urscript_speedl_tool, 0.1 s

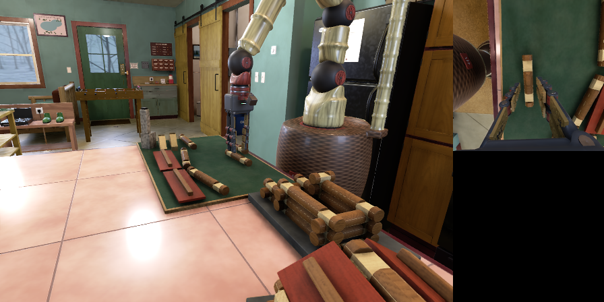R 45 263 915, 0 100 0, -87 0 -50, 38. Camera 331, 0 30 95, 100 -1 0

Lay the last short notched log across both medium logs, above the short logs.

speedl(in_tool([0.002, 0.001, 0.074, 0.00, 0.00, 0.00]), a=5)
rq_move(181)
